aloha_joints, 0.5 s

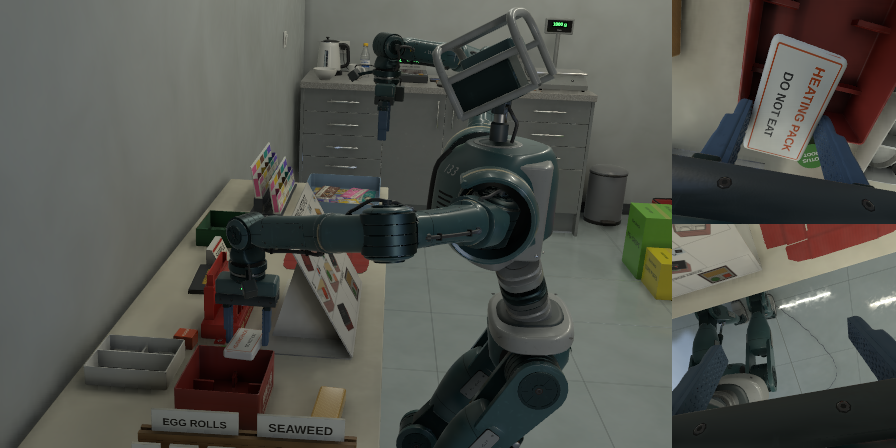R joints 8 129 25 116 -40 98 -144, 286 -303 394, 0 0 -100, 0 -100 0, 110. L joints 106 58 -116 94 -82 77 -54, 480 338 115, 0 0 -100, 100 4 0, 57. Torso joints 370. Base. Camera 171 1656 774, 11 -95 -31, -99 -13 4
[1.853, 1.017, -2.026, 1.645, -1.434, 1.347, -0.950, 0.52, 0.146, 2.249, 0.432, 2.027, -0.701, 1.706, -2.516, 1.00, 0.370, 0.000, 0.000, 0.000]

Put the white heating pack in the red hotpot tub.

[1.767, 0.995, -2.028, 1.476, -1.427, 1.291, -1.020, 0.43, 0.146, 2.248, 0.432, 2.027, -0.701, 1.706, -2.516, 1.00, 0.370, 0.000, 0.000, 0.000]
